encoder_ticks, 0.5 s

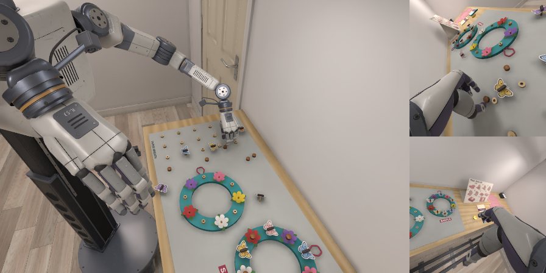R joints 95 58 -67 132 -107 105 -101, 451 -221 505, 0 0 -100, 98 -21 0, 96, tips 15 -12 123, 21 106 124, 4 106 125, -13 107 122, -28 104 102. L joints 26 56 -48 71 103 -46 -70, 507 377 60, 0 0 -100, -56 83 0, 17, tips 15 -24 124, 15 -69 125, 7 -43 74, -10 -40 66, -21 -39 60. Torso joints 890. Base. Camera 649 -390 800, -22 70 -68, 95 30 0
3126,2710,1290,3551,826,3238,900,96,15,-12,123,21,106,124,4,106,125,-13,107,122,-28,104,102,2347,2683,1497,2861,3216,1528,1256,17,15,-24,124,15,-69,125,7,-43,74,-10,-40,66,-21,-39,60,890,0,0,2048

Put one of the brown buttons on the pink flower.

3126,2710,1290,3551,826,3238,899,96,15,-12,123,21,106,124,4,106,125,-13,107,122,-28,104,102,2351,2639,1484,2792,3230,1539,1203,17,15,-24,124,14,-68,125,7,-44,74,-10,-40,66,-21,-39,60,890,0,0,2048
